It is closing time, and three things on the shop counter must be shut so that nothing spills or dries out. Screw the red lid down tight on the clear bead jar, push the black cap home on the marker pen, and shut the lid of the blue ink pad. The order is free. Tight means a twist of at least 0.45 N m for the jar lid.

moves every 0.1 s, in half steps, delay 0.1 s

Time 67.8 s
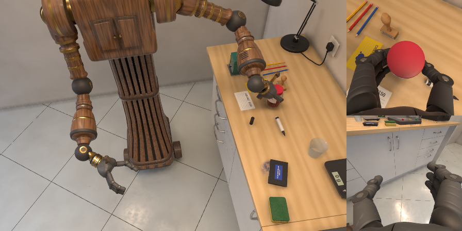C551 R430786391584533458460487409100t500440645i523557647m500558647r477558647e370744498 L608770491557573537554501416064t500542645i523468646m500461647r477464647e560703550

L498504501
hold
hold
Lt500482498i500509499m500510499r500511498
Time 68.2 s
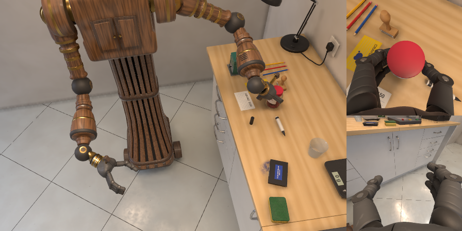C551 R430786391584533458460487409100t500440645i523557647m500558647r477558647e370744498 L608771491557573537554500416064t500542645i523468646m500461647r477464647e560704550

Lt500492500i500504500m500504500r500504500
L497500499t500501500i500499500m500499500r500499500
L497498499t500502500i500498500m500498500r500498500
L497498499t500503500i500497500m500497500r500497500
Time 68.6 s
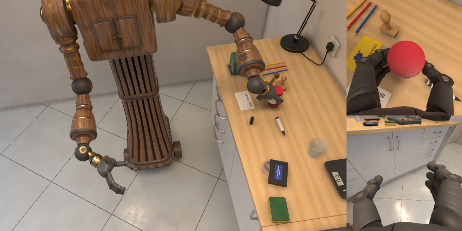C551 R430786391584533458460487409100t500440645i523557647m500558647r477558647e370744498 L607771491557573537554500416066t500544645i523468647m500460647r477464647e559704550

L497496499t500503500i500496500m500496500r500496500
L497496497t500510500i500483500m500490500r500488500
L497494497t500512500i500480500m500488500r500485500
L492490496t500508500i500485500
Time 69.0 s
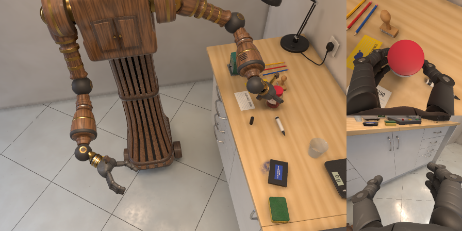C551 R430786391584533458460487409100t500440645i523557647m500558647r477558647e370744498 L607771491557573537554500416075t500548645i523461647m500455647r477458647e559704550

L487482494i500493499r500493499
L479472488
L472464484
L466454479
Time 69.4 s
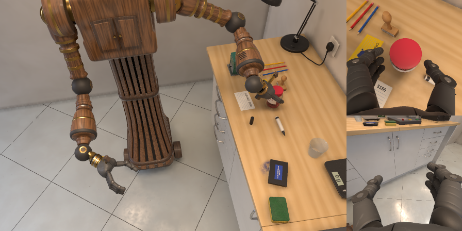C551 R430786391584533458460487409100t500440645i523557647m500558647r477558647e370744498 L604767489557573537554500416091t500555645i523447647m500446647r477446647e560703550

L466446477
L471448480
L479456488
L489466493
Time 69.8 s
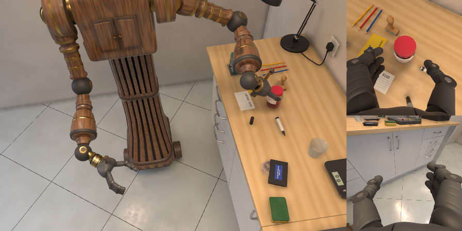C551 R430786391584533458460487409100t500440645i523557647m500558647r477558647e370744498 L597756484557573537554500416092t500555645i523446646m500446647r477446646e562701547

L497476497
hold
hold
L498500501
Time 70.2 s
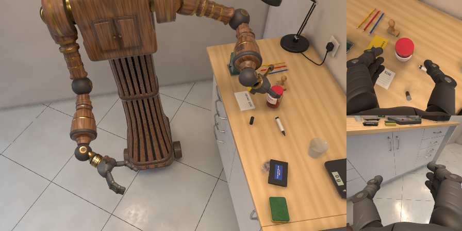C551 R430786391584533458460487409100t500440645i523557647m500558647r477558647e370744498 L596751483557573537554500416092t500555645i523446646m500446647r477446646e564698547

hold
Rr500501500 L500498500
Rt500497500i500503500m500502500r500508499
Rt500492501i500508501m500508501r500518497
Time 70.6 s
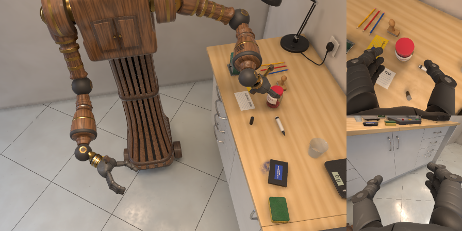C551 R430786391584533458460487409100t500440645i523557647m500558647r477558647e370744498 L595751483557573537554500416092t500555645i523446646m500446647r477446646e564698547

Rt500487500i500513500m500513500r500530492
Rt500488500i500513499m500513499r500535485
Rt500493500m500508499r500527485
Rt500495500
